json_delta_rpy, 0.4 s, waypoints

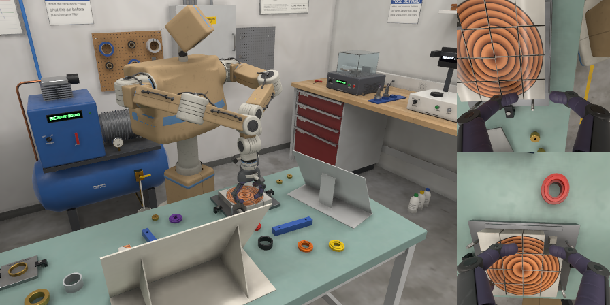R 438 -85 50, 1 0 -100, -35 -94 -1, 46, tips 0 -32 130, 0 31 131. L 353 31 48, 0 0 -100, -94 34 0, 46, tips 0 32 130, 0 -31 131. Base. Camera 1073 -913 728, -60 68 -41, 75 66 -1

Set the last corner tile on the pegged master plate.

{"right": {"position": {"x": -20.9, "y": -55.8, "z": 43.6}, "rotation": {"roll": -0.3, "pitch": 0.2, "yaw": -11.5}, "thumb": {"thumb_x": 0.0, "thumb_y": 0.2, "thumb_z": 0.0}, "index": {"index_x": 0.0, "index_y": 0.3, "index_z": -0.1}}, "left": {"position": {"x": 0.0, "y": 0.6, "z": 46.9}, "rotation": {"roll": 0.0, "pitch": 0.1, "yaw": 0.0}, "index": {"index_x": 0.0, "index_y": -0.8, "index_z": -0.3}}, "base": {"forward": 0.0, "left": -0.1, "turn_left": 0.0}}
